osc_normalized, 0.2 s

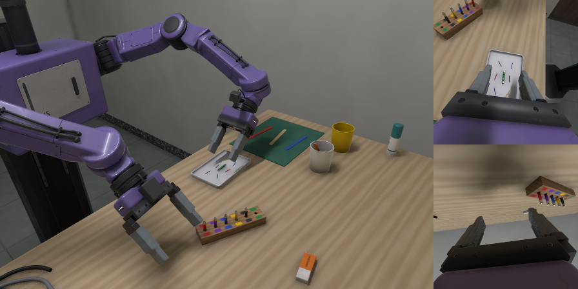R 715 -192 69, 74 0 -67, 0 100 0, 94. L 623 119 53, -10 -72 -68, -99 13 0, 60. Camera 1020 -508 521, -47 72 -51, 85 53 -5

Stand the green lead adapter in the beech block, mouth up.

[0.000, 0.000, 0.000, 0.000, 0.000, 0.000, -1.00, 0.003, -0.003, -0.006, -0.006, -0.005, -0.006, -0.27]
